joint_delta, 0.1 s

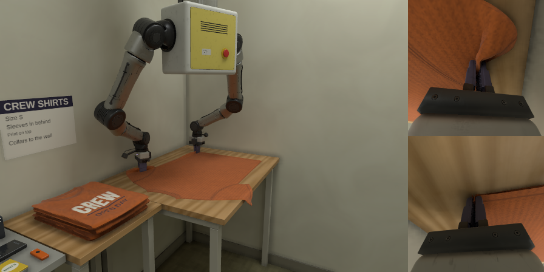R joints 14 30 -38 64 37 -62 -93, 419 -342 795, 1 -1 -100, -94 -35 0, 4. L joints 20 24 -73 79 29 -65 -42, 335 125 795, 0 0 -100, 98 -18 0, 6. Torso joints 600. Base. Camera -979 863 1302, 72 -66 -21, -67 -74 1

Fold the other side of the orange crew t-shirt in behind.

R499499499497500503499501 L498500499496500503500499 B500500500
